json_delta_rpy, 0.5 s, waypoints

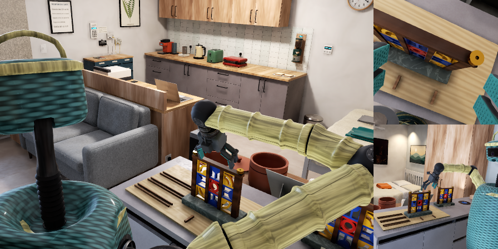R 616 -300 295, 43 -22 -88, -45 -89 1, 112. Base. Camera -429 -320 821, 93 12 -36, 15 -99 4

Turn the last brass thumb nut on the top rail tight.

{"arm": {"position": {"x": -12.0, "y": 53.2, "z": -3.1}, "rotation": {"roll": -8.1, "pitch": -15.8, "yaw": -7.7}}, "base": {"forward": 0.4, "left": 0.0, "turn_left": 0.0}}
